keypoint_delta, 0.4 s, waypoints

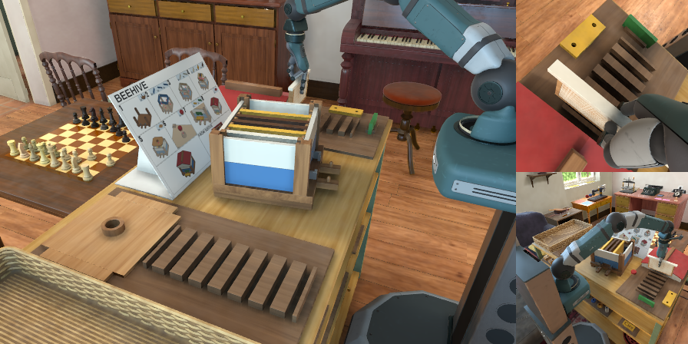R 95 450 1339, -53 80 28, 71 60 -37, 0, tips 24 76 97, 23 121 117, 5 40 64. Base. Camera 611, 0 53 85, 100 0 0

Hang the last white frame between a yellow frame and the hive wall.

R503424498494500488495500491t501503498i500495503m500500500 B500500500
